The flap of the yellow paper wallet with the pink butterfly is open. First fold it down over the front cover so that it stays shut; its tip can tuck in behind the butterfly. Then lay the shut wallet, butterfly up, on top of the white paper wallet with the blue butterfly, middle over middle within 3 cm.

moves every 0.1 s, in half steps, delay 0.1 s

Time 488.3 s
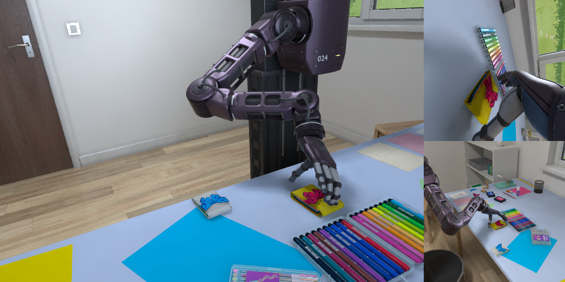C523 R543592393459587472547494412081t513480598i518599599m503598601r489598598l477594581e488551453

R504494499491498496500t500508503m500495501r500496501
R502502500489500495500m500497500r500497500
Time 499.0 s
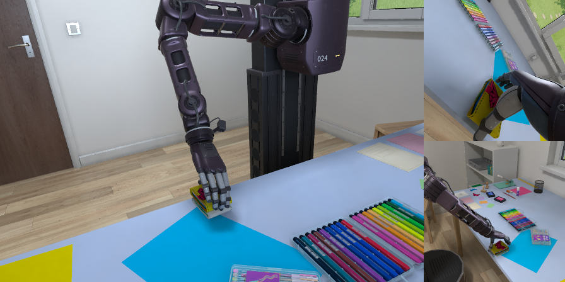C523 R489592396486598490548498412081t512482599i518595601m503595602r489595599l477592583e473499463

Rl500501499
Rt500501500i500500501
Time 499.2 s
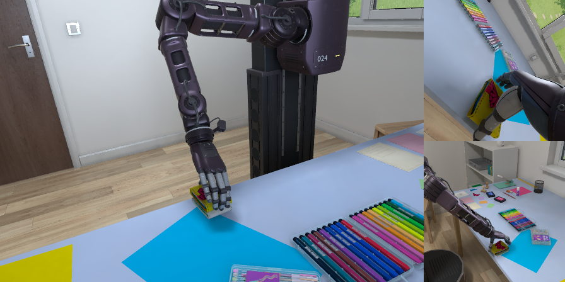C523 R489592396486598490548498412081t513483601i518595601m503595602r489596599l477592583e473499463

R500498500l499501499
R500482500l499503498
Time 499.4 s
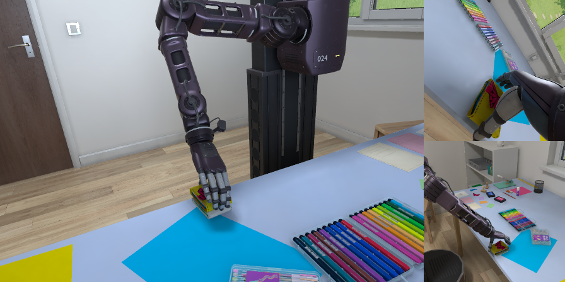C523 R489592396486598490548498412081t513484601i518596601m503595602r489596599l477591584e473499463

R501462502i500499500
R504434507
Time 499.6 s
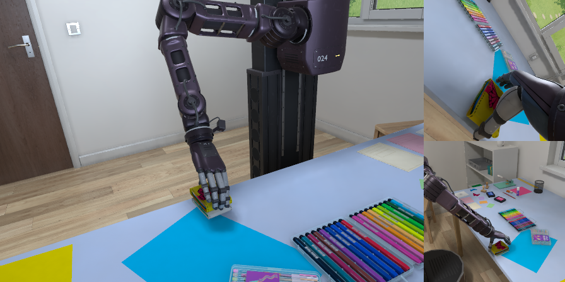C523 R489590396486598490548498412081t513484601i518595602m503595602r489596599l476592583e474495463

R509414514l500500499
R516408527l500499500
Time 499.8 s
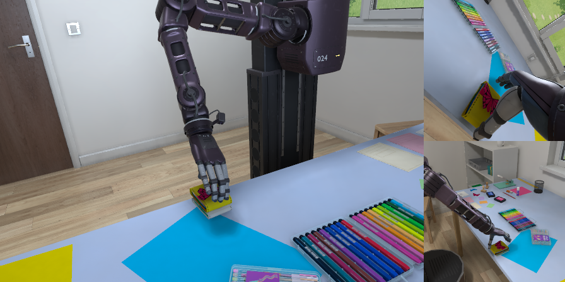C523 R490582397485598490548498412081t513484601i518594601m503595602r489596599l476594582e476487465

R526412539l500499500
R531422553
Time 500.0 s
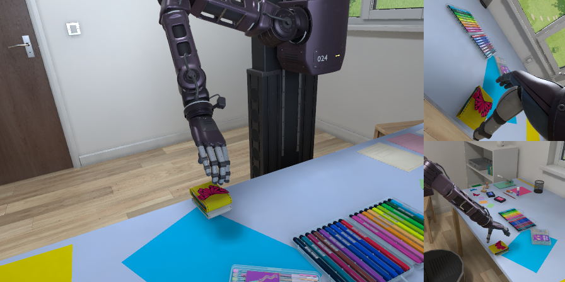C523 R491573400485598490548498412081t513484601i518595601m503595602r489596599l476593582e478479469

R533432559l500500501
R525458543
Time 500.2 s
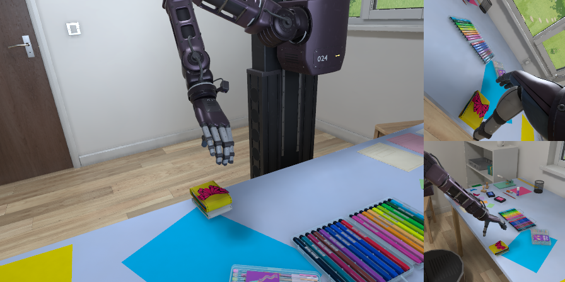C523 R495565405485598490548498412081t513484601i518595601m503595602r489596599l476593582e480472475

hold
hold
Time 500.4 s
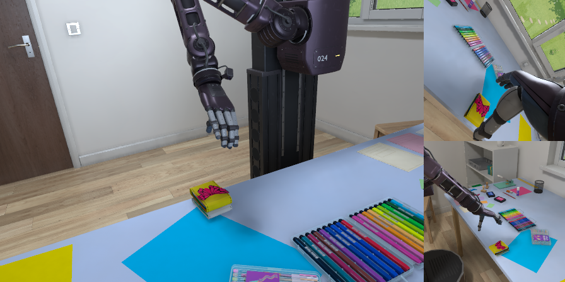C523 R497562409485598490548498412081t513484601i518595601m503595602r489596599l476593582e481470477

hold
hold
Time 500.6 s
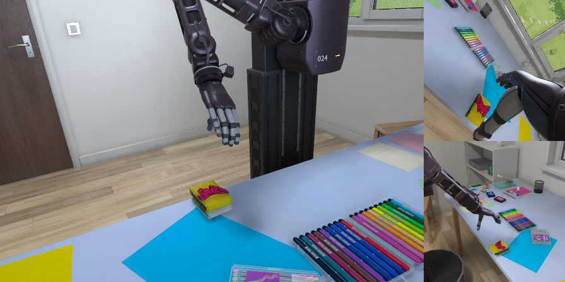C523 R497562409486598490548498412081t513484601i518595601m503595602r489596599l476593582e481469477

hold
hold
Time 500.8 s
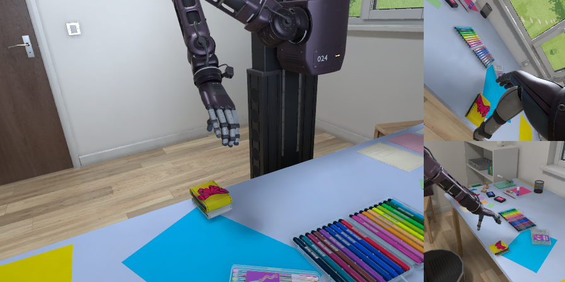C523 R497562409486598490548498412081t513484601i518595601m503595602r489596599l476593583e481469477

hold
hold
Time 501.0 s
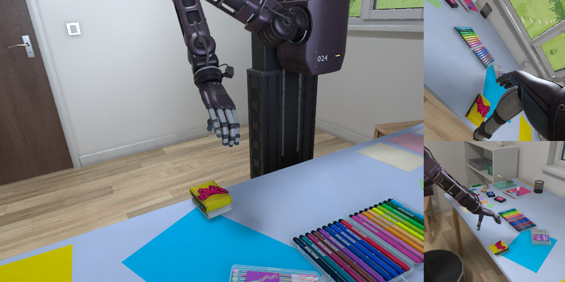C523 R497562409486598490548498412081t513484601i518595601m503595602r489596599l476593583e481469477

hold
hold
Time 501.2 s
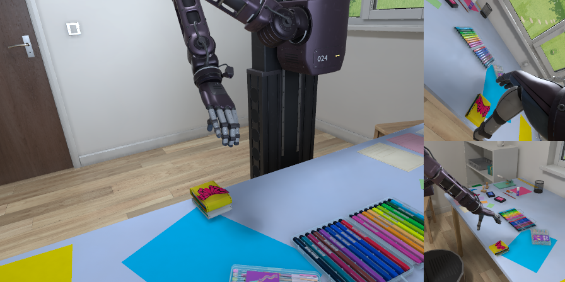C523 R497562409486598490548498412081t513484601i518595601m503595602r489596599l476593583e481469477

hold
hold
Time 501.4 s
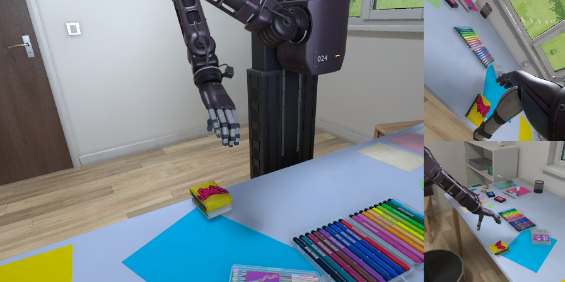C523 R497562409486598490548498412081t513484601i518595601m503595602r489596599l476593583e481469477

done
